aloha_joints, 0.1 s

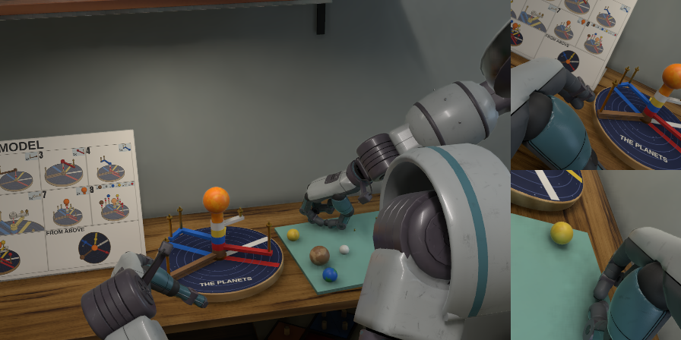R joints 136 18 -119 107 46 -43 59, 722 143 10, 23 -9 -97, 60 80 7, 0, tips 25 42 133, 27 70 134, 8 50 80. L joints 5 24 65 132 82 -74 33, 418 533 103, 48 -63 -61, -82 -57 -5, 119, tips 21 14 152, 30 -130 154, 6 -130 155. Torso joints 336. Base. Camera -573 572 757, 90 -18 -40, -20 -98 -2
[0.085, 0.415, 1.129, 2.299, 1.435, -1.293, 0.579, 1.00, 0.021, 0.014, 0.152, 0.030, -0.130, 0.154, 0.006, -0.130, 0.155, 2.366, 0.319, -2.072, 1.870, 0.795, -0.747, 1.026, 0.00, 0.025, 0.042, 0.133, 0.027, 0.070, 0.134, 0.008, 0.050, 0.080, 0.336, 0.000, 0.000, 0.000]

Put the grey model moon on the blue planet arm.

[0.085, 0.416, 1.130, 2.299, 1.435, -1.293, 0.579, 1.00, 0.021, 0.013, 0.152, 0.030, -0.130, 0.154, 0.006, -0.130, 0.154, 2.365, 0.315, -2.072, 1.843, 0.811, -0.730, 1.005, 0.00, 0.024, 0.043, 0.132, 0.027, 0.070, 0.134, 0.008, 0.050, 0.081, 0.336, 0.000, 0.000, 0.000]
